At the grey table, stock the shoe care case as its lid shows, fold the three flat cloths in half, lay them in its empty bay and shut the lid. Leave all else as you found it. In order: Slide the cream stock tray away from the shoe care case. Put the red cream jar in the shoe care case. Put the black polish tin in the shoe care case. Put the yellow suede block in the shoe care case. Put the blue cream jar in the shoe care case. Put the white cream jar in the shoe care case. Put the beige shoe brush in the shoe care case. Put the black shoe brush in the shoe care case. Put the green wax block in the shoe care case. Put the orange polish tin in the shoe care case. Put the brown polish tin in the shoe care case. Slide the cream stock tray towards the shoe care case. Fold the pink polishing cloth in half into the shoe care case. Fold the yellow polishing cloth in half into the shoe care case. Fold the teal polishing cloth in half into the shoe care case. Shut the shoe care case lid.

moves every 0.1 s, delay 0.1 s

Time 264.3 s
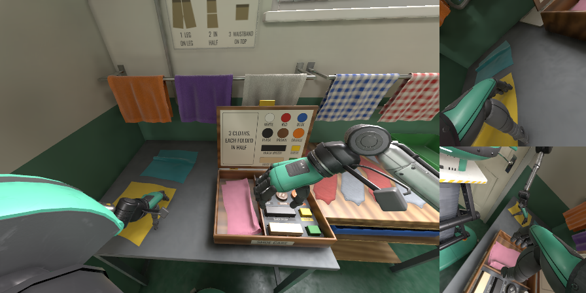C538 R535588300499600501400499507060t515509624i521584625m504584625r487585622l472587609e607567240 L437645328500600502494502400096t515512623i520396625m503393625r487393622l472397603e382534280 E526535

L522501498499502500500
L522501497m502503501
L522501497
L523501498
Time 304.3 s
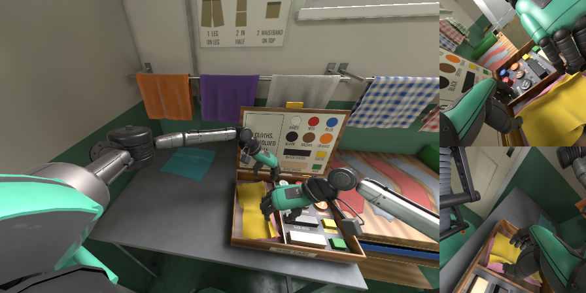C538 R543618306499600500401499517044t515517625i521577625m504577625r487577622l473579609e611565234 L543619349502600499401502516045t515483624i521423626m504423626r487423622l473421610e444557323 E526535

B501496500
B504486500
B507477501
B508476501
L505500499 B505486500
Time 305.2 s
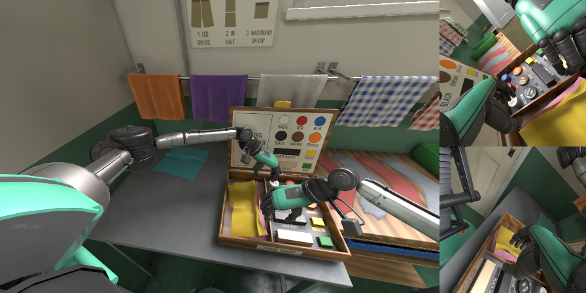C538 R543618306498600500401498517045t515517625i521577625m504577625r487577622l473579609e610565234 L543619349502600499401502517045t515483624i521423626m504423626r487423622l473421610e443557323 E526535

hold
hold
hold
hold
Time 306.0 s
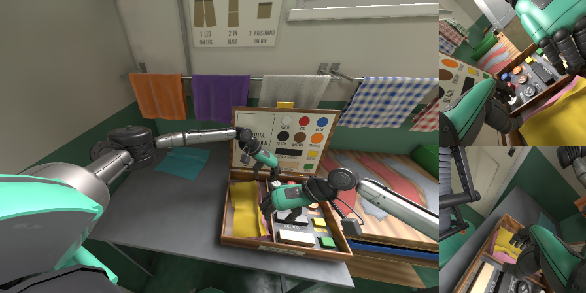C538 R543618306499600500401499517045t515517625i521577625m504577625r487577622l473579609e611565234 L543619349502600499401502516045t515483624i521423626m504423626r487423622l473421610e444557323 E526535

L488500502501501500500t500502500
L483499502m500498500r500498500
L481499503501501500500t500502500i500498500m500498500r500498500l500498500
L480499503t500502500r500498500
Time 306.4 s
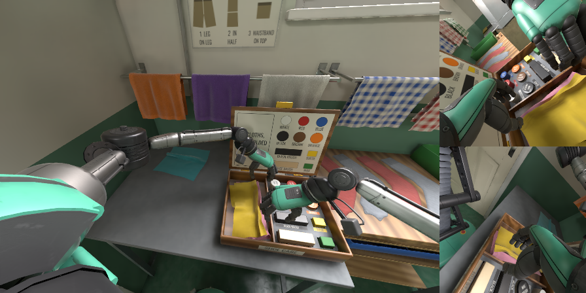C538 R543618306499600500401499517045t515517625i521577625m504577625r487577622l473579609e611565234 L538619350502600500402502517048t515485624i521421626m504421626r487421622l473419610e439557323 E526535

L479500504501500500500t500503500i500497500m500498500r500497500l500497500
L478500504501500500500m500498500
L477500504501501500500t500503500i500497500m500497500r500497500l500498500
L476500504501501500500
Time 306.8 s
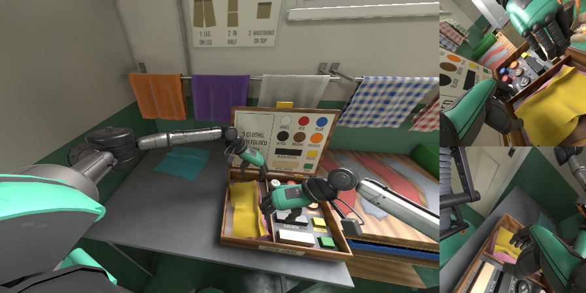C538 R543618306499600500401499517045t515517625i521577625m504577625r487577622l473579609e611565234 L529619352502600502402502518054t515487624i521419626m504419626r487418622l472416610e432556321 E526535

L475500504501501499500t500503500i499497500m500497500r500498500l500498500
L474500505r500498500l500498500e480494494
L473500505501501500500t500503500i500497500m500497500r500497500l500497500
L473499505
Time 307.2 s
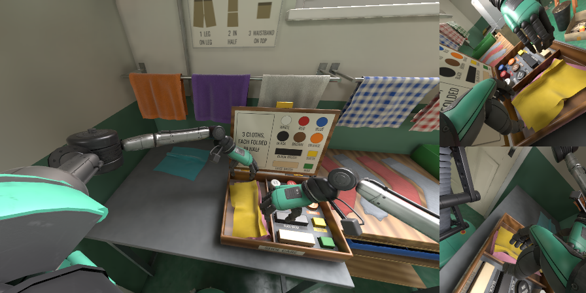C538 R543618306499600500401499517045t515517625i521577625m504577625r487577622l473579609e611565234 L518619353503600503402502519059t515490624i521416626m504416626r487416622l472413610e424555319 E526535

L472500505501501500500t500503500i500497500m500497500r500497500l500497499
L471500506501501500500
L469501507501501500500t501505500i500496500m500496500r500496500l500496499
L467503508502502500500t501503500i500498500l500496499
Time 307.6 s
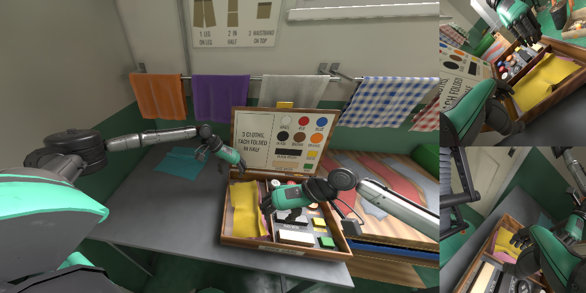C538 R543618306499600500401499517045t515517625i521577625m504577625r487577622l473579609e611565234 L507619356503600505402502520065t514493624i521413626m504413626r487412622l473412610e416554315 E526535

L465504510502502500500t500506500i500495500m500495500r500495500l500493498
L463505512501502500500t500503500i500497500m500497500r500497500l500496499
L461507513501502500500t500506500i500494500m500494500r500494500l500495498
L461507514502502499500t500503500i500497500m500497500r500497500l500497499
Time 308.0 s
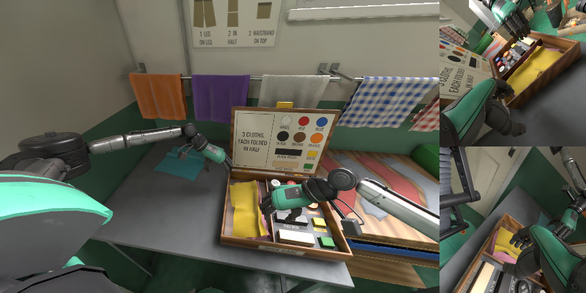C538 R543618306499600500401499517045t515517625i521577625m504577625r487577622l473579609e611565234 L492620360504600507403502523075t515498625i521408626m504408626r487408622l473407608e408553311 E526535

L460508515502502499500t500506500i500494500m500494500r500494500l500495498e490496493
L460509515502503500500t500503500i500497500m500497500r500497500e493496495
L462508515t500506500i500494500m500494500r500494500l500495498
L462509514501502500500t500503500i500497500m500497500r500497500
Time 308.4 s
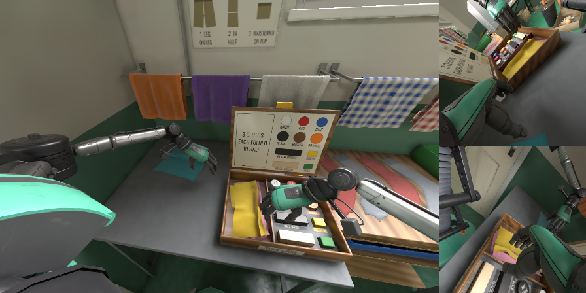C538 R543618306499600500401499517045t515517625i521577625m504577625r487577622l473579609e611565234 L475624367505599510404502527087t515504625i521402626m504402626r487402622l472402606e404552308 E526535

L462509515502502500500t500504499i500496499m500495499r500496500l500497498
L461511516502502500500t500503499i500498499r500496500l500497499
L461511517i500497499m500497500
L461512517501501500500
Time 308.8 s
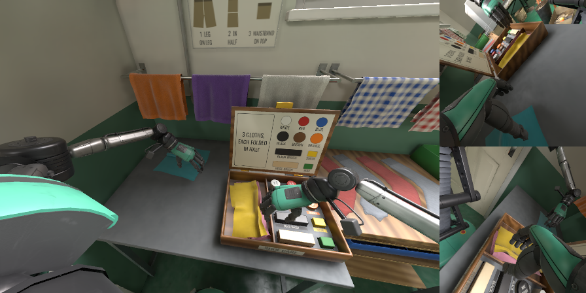C538 R543618306499600500401499517045t515517625i521577625m504577625r487577622l473579609e611565234 L458628373506599512405502530096t515509624i521398625m504397625r487397622l472398603e403553307 E526535

L463513516502501500500t500502499i500498499m500498500r501498500l500499499
L468515514502501500500t500501500i500500501m500499500r501500500l499498499
L477517510501501500500t500502500i500499500m500498500r500498500l499497498
L485518507501501500500i500499500
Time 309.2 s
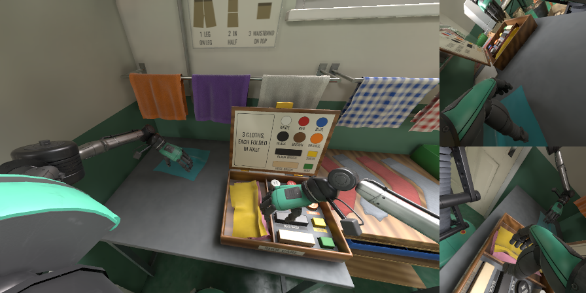C538 R543618306499600500401499517045t515517625i521577625m504577625r487577622l473579609e611565234 L443634380507599514405502531096t515511623i521395624m504395625r488394622l473399604e407557308 E526535

L491515504
L495512502
hold
L500502500
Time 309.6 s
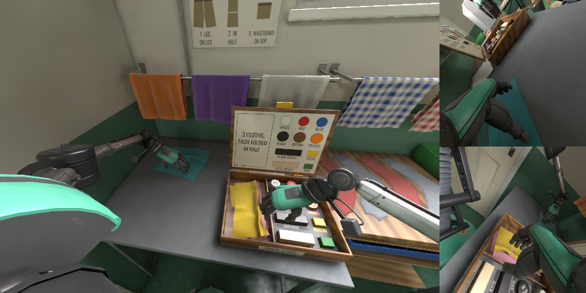C538 R543618306499600500401499517045t515517625i521577625m504577625r487577622l473579609e611565234 L438640382507599514405502532096t515512623i521394624m504394625r487393622l472399604e412561311 E526535

hold
hold
hold
L499501502
L498503504
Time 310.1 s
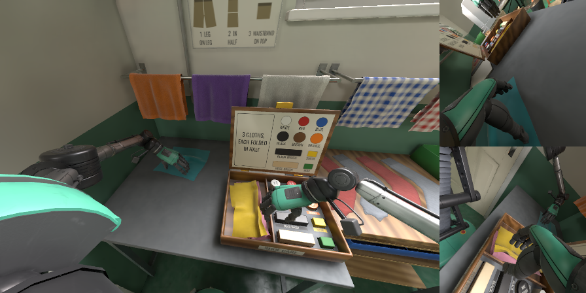C538 R543618306499600500401499517045t515517625i521577625m504577625r487577622l473579609e611565234 L438641382507599515405502532096t515512623i521394624m504394625r487393622l472399604e413561311 E526535

L498504504
L499505504
L498505504
L499504504
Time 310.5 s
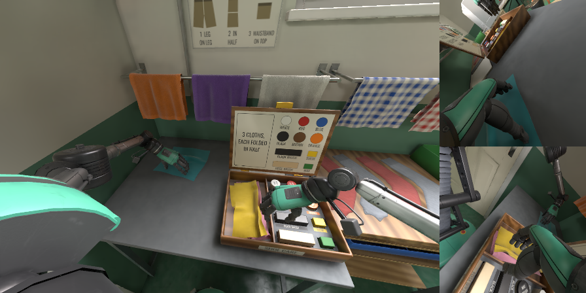C538 R543618306499600500401499517045t515517625i521577625m504577625r487577622l473579609e611565234 L437643384507599515405502532096t515512623i521394624m504394625r487393622l472399604e417563313 E526535

hold
L500500501
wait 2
L500500500
L500501500499500500500
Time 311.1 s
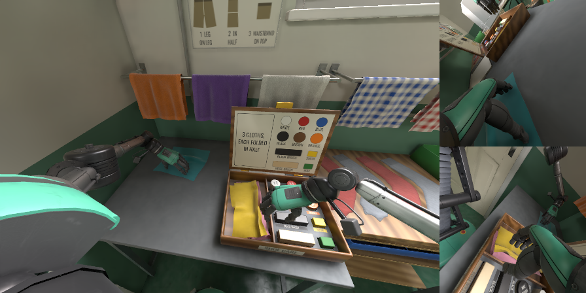C538 R543618306499600500401499517045t515517625i521577625m504577625r487577622l473579609e611565234 L437644385507599515405502532096t515512623i521394624m504394625r487393622l472399604e421564314 E526535

L500503500
L500503500
L500503500
L500504500
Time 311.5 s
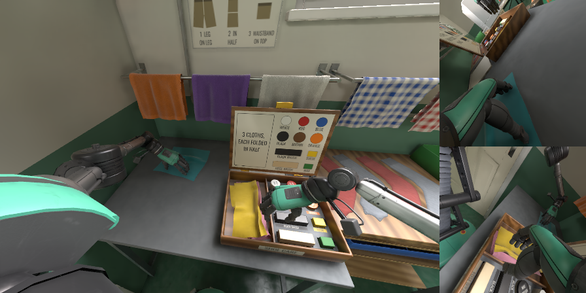C538 R543618306499600500401499517045t515517625i521577625m504577625r487577622l473579609e611565234 L437645385507599514405502532096t515513623i521394624m504394625r487393622l472399604e424565316 E526535

L500503500
hold
Lt500499500
hold
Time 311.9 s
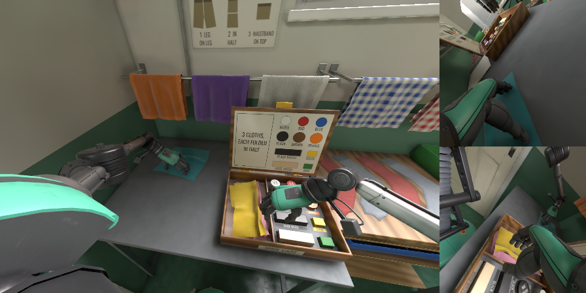C538 R543618306499600500401499517045t515517625i521577625m504577625r487577622l473579609e611565234 L437645385506599514405502532096t516513623i521394624m504394625r487393622l472399604e426565317 E526535

hold
hold
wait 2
L500503499500500500500t499499500i499500500
L500503499501500501500
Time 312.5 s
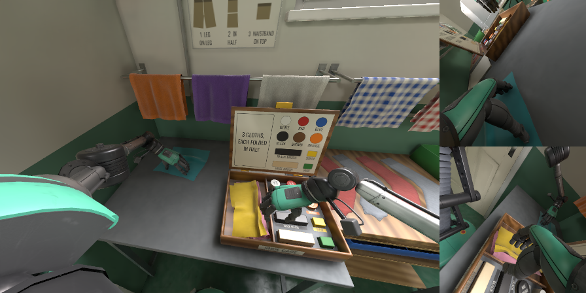C538 R543618306499600500401499517045t515517625i521577625m504577625r487577622l473579609e611565234 L437645386506599514405502532096t516512623i521394624m504394625r487393622l472399604e426565317 E526535

L499503499501500502500t498500500
Lt498502499
Lt498504498
Lt499504498i500502501m501500500
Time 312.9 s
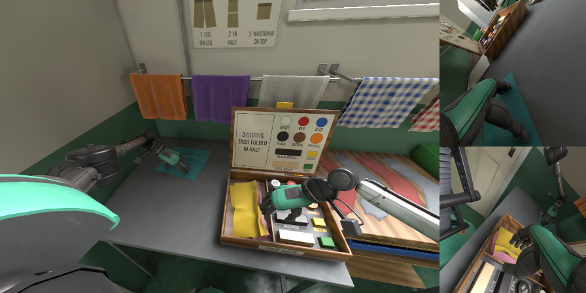C538 R543618306499600500401499517045t515517625i521577625m504577625r487577622l473579609e611565234 L437645385505599515405500532096t515512623i520393624m503393625r487393622l472399604e422564315 E526535

Lt500501500
L500503500t501498502i501502501
hold
L500504500500500501500t501498501
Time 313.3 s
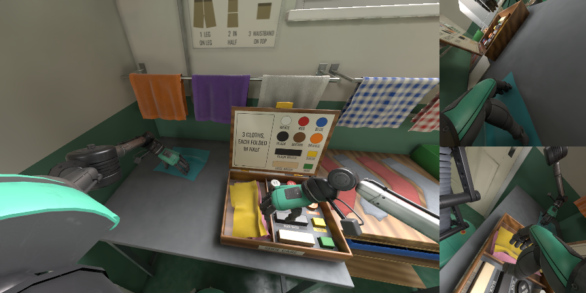C538 R543618306499600500401499517045t515517625i521577625m504577625r487577622l473579609e611565234 L437645385505599515405500532096t514514622i520394624m504394625r487393622l472399604e422565315 E526535

hold
Lt501497501
Lt502497501i501502501
L500504498t502496501
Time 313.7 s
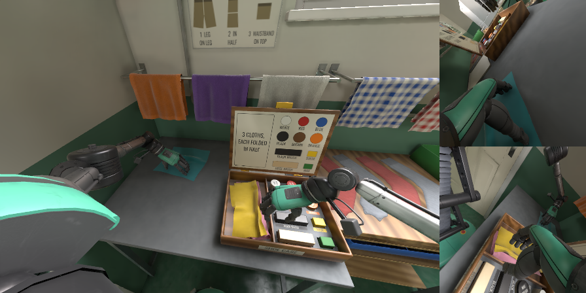C538 R543618306499600500401499517045t515517625i521577625m504577625r487577622l473579609e611565234 L437645385505599515405500532096t514514622i520394624m504393625r487393622l472399604e422565315 E526535

L501504495500499500500
L501505489i502502501
L501506484499498500500t502497501
L501506480499498501500i504500500
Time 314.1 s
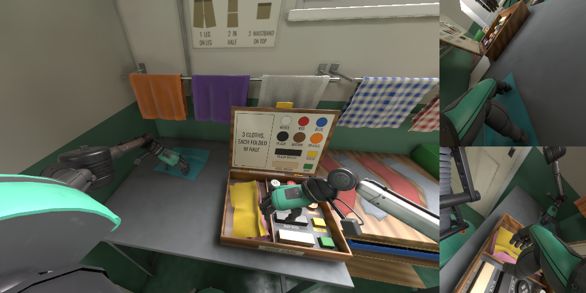C538 R543618306499600500401499517045t515517625i521577625m504577625r487577622l473579609e611565234 L437645383506599515405501530096t514513622i519396625m504393625r487393622l472398604e417564312 E526535

L502506478499498501500t505496502
L502507477499498501500i504499500
L502508477499497501500t506496501i505497499
L502508476499498501500t507496501
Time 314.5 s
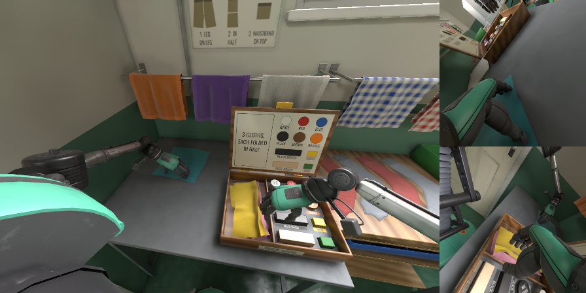C538 R543618306499600500401499517045t515517625i521577625m504577625r487577622l473579609e611565234 L438645377505599516403501526096t512513622i519398625m504394625r487393622l472398604e406561306 E526535

L503509476499498501500t508496501i506496499
L504509476499498501500t508496502i507496499
L504509475498498501500t509496501i507495498
L505509475498499501500i508496499
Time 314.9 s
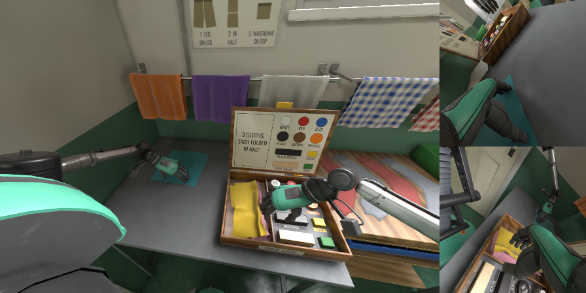C538 R543618306499600500401499517045t515517625i521577625m504577625r487577622l473579609e611565234 L439645370505598517402501521096t512512622i519396625m504394625r487393622l472398604e398557301 E526535

L505509475498498501500t510494501
L505509476t509495501
L504510479498499501500t510497500
L503509484t511498501i507499500m501501501
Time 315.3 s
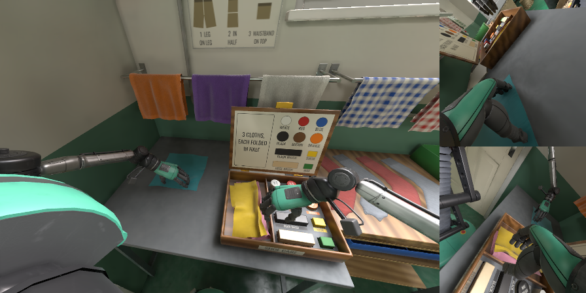C538 R543618306499600500401499517045t515517625i521577625m504577625r487577622l473579609e611565234 L441645362504598517401501517096t513511623i521393624m504393625r487393622l472398604e393553297 E526535

Lt512498501i505500500
Lt511498501i504500500m503500501
L500508492t512497501
Lt511497500i503500500
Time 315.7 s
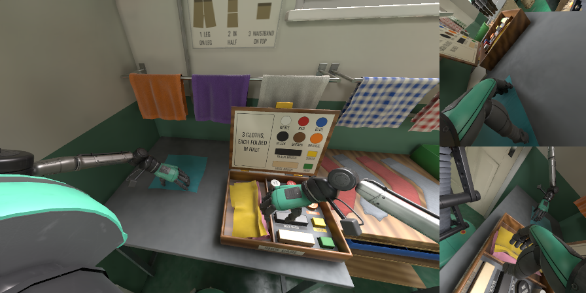C538 R543618306499600500401499517045t515517625i521577625m504577625r487577622l473579609e611565234 L442645360504598517401501516096t515512622i523393624m503395626r487393622l472398603e392551296 E526535

Lt509497500i502500500m503498500
Lt509497501i500501501m504498500
Lt506497501i499501501
Lt503497501i498502501
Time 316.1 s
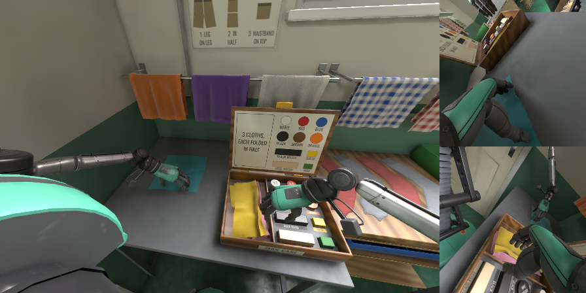C538 R543618306499600500401499517045t515517625i521577625m504577625r487577622l473579609e611565234 L442645360504598517401501516096t517512622i525392624m503395626r487393622l472398603e392551296 E526535

L499508494t502496500m504498499
Lt501496500i498502500
Lt503497501i499502501m505498500
Lt500496501i499503501
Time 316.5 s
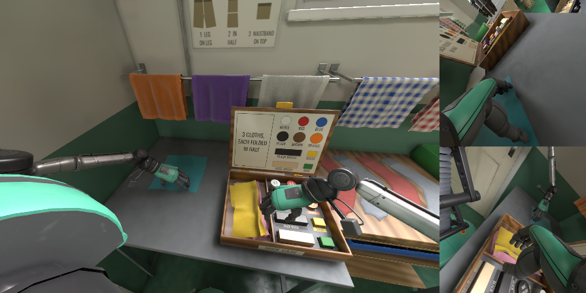C538 R543618306499600500401499517045t515517625i521577625m504577625r487577622l473579609e611565234 L442645360504599517401501516096t514512622i522392624m503393625r487393622l472397603e392551296 E526535

Lt505497501
L499507496497501501500t504497501i499503501
L500506496496501502500t503497501i499504501
L500506496494501502500t505497501
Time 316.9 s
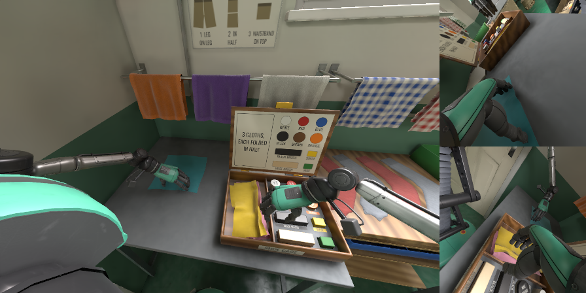C538 R543618306499600500401499517045t515517625i521577625m504577625r487577622l473579609e611565234 L442645360504599516401502516096t513511622i522393624m504393625r487393622l472397603e392551296 E526535

L500506496491501502500t506497501
L500506495490501502500m504500501
L500505494490501503500
L501505492492501503500
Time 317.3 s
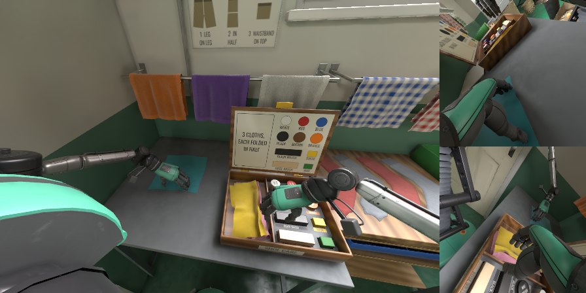C538 R543618306499600500401499517045t515517625i521577625m504577625r487577622l473579609e611565234 L442645359503600507401502516096t513511622i521395624m504393625r487393622l472397603e394553298 E526535

L501506490495501502500i500499500
L501506488497500501500i500498500
L502505486
L503505484498500502500m504501500
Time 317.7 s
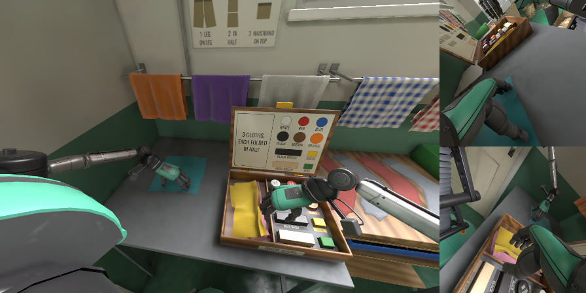C538 R543618306499600500401499517045t515517625i521577625m504577625r487577622l473579609e611565234 L442645357502600500401502515096t515511622i521395624m504393625r487393622l472397603e395554298 E526535

L504505482499499502500
L504505479
L504505478499500501500
L505505476498500501500
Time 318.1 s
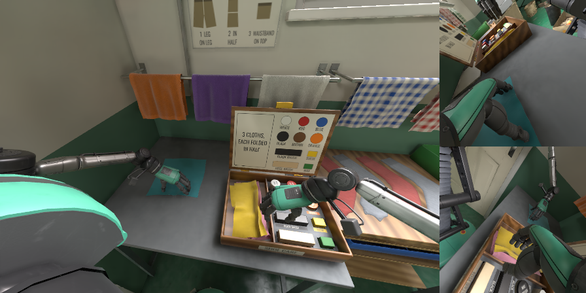C538 R543618306499600500401499517045t515517625i521577625m504577625r487577622l473579609e611565234 L444645352502600500401501513096t516511622i521395625m505394625r487393622l472397603e392551296 E526535

L507504474498500501500
L507504473499500501500m503500501
L508504472499499501500
L507504473
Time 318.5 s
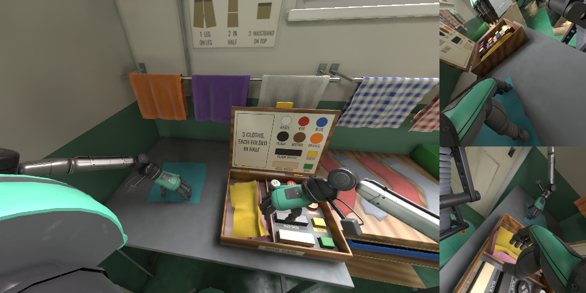C538 R543618306499600500401499517045t515517625i521577625m504577625r487577622l473579609e611565234 L447645344502600500401501511096t517511622i521395625m505394625r487393622l472397603e389547293 E526535

L505504477m503499501
L503504484m503498501
hold
L501505494t499502501
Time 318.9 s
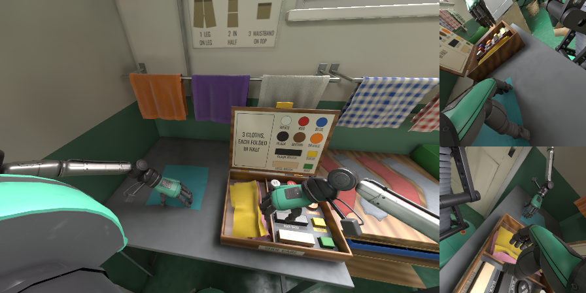C538 R543618306499600500401499517045t515517625i521577625m504577625r487577622l473579609e611565234 L449645336502600500400502509096t519509623i521395625m504395626r487393622l472397603e388543291 E526535

Lt498503501
L500504494499501502500t498504500m504497500
hold
Lt496503499
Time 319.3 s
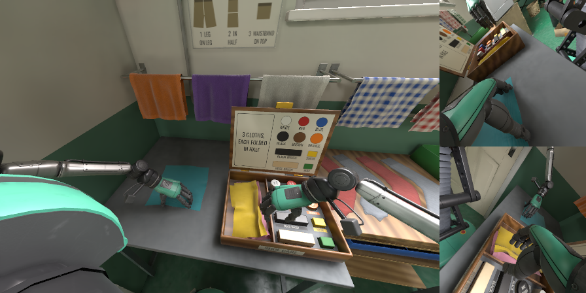C538 R543618306499600500401499517045t515517625i521577625m504577625r487577622l473579609e611565234 L449645336502600500400502509096t518511624i521395625m504395626r487393622l472397603e388543291 E526535

Lt497500500m504497500
L500500500500500500500t498500500
L500498500500501500500m504497499
L500497500499503501500t500499500
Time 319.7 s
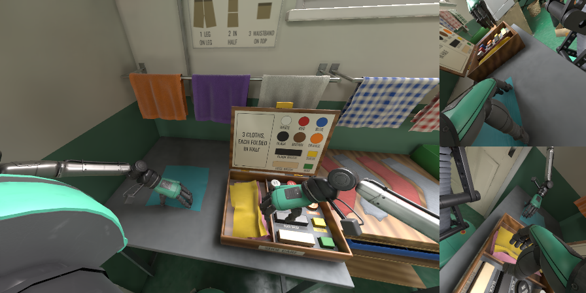C538 R543618306499600500401499517045t515517625i521577625m504577625r487577622l473579609e611565234 L449645336503600500400503508096t515513623i521395625m507392626r487393622l472397603e387543290 E526535

L500496501498504501500m498501499
L499497505499503500500m497502500
L500498508
L500499510m498501501
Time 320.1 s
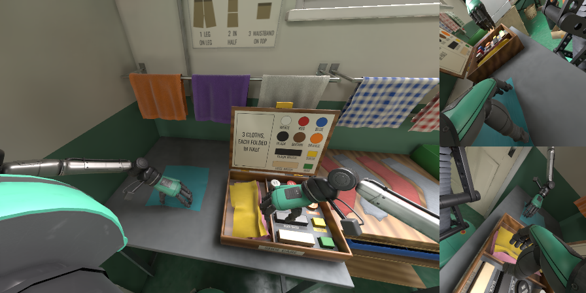C538 R543618306499600500401499517045t515517625i521577625m504577625r487577622l473579609e611565234 L449643337502600499401502512096t515512623i521395625m505393625r487393622l472397603e388544291 E526535

L500500509
L501501507
L501502504
L500504501
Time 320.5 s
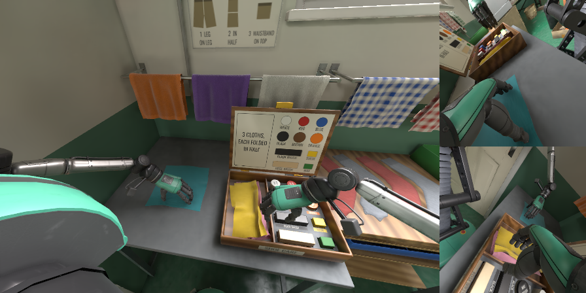C538 R543618306499600500401499517045t515517625i521577625m504577625r487577622l473579609e611565234 L449644340502600499401503512096t515512623i521395625m504394626r487393622l472397603e389546292 E526535

L499504500
hold
hold
hold
L500502500t501501500
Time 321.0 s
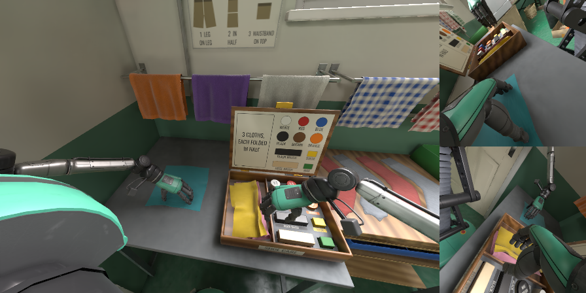C538 R543618306499600500401499517045t515517625i521577625m504577625r487577622l473579609e611565234 L449645341502600499401502512096t515512623i521395625m504394626r487393622l472397603e389547293 E526535

L500503500
hold
L499504500
Lt500501499
Lm500500499
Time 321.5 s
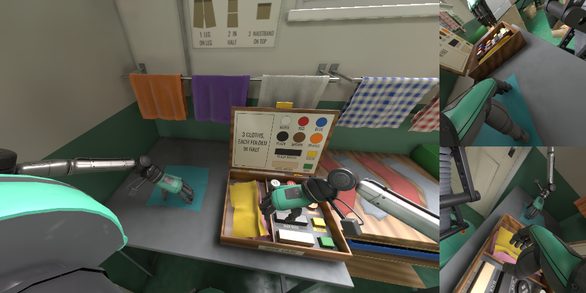C538 R543618306499600500401499517045t515517625i521577625m504577625r487577622l473579609e611565234 L449645341502600499401502512096t516512623i521395625m504394626r487393622l472397603e389547293 E526535

hold
L499505499t500500499m499500500
Lt500498500
Lt500497501
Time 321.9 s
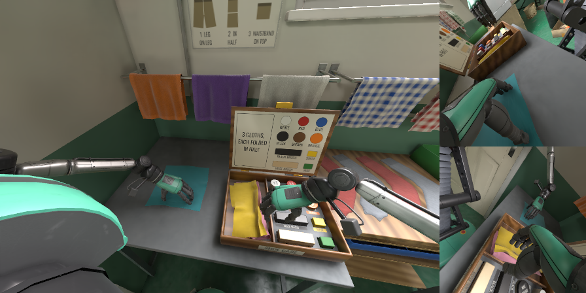C538 R543618306499600500401499517045t515517625i521577625m504577625r487577622l473579609e611565234 L449645341502600499401502512096t515513622i521395625m504393625r487393622l472397603e389547293 E526535

Lt501495502
Lt501494502
hold
Lm499502501
Lt501496501
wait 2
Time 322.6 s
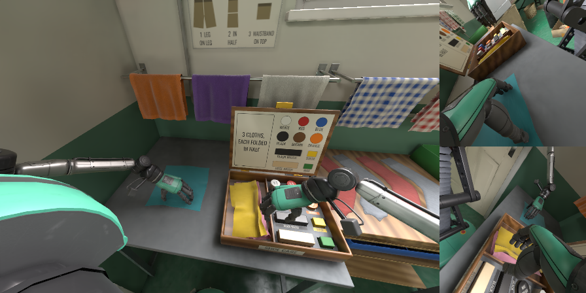C538 R543618306499600500401499517045t515517625i521577625m504577625r487577622l473579609e611565234 L449645341502600499401502513096t515511622i521395625m504392625r487393622l472397603e389547293 E526535

L501504498
L502504495m499503501
L503504490m500503501
L505504485
L506504480
